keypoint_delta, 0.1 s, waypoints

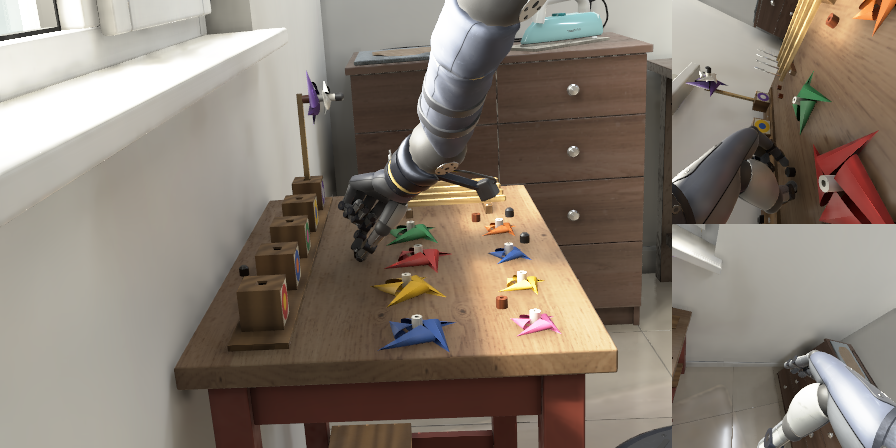R 340 4 1642, 0 100 0, -76 0 65, 96, tips 15 -12 123, 21 106 124, 4 106 125, -13 107 122, -28 104 102. L 4 377 1134, -53 85 0, 16 11 -98, 12, tips 14 -27 124, 15 -65 126, 7 -44 71, -10 -41 64, -21 -39 59. Base. Camera 393, -2 29 96, 100 8 0

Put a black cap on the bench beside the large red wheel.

R501500501 L500491500499500504500501495t502500500i500500500m500500501r500500502l501501500 B500500500
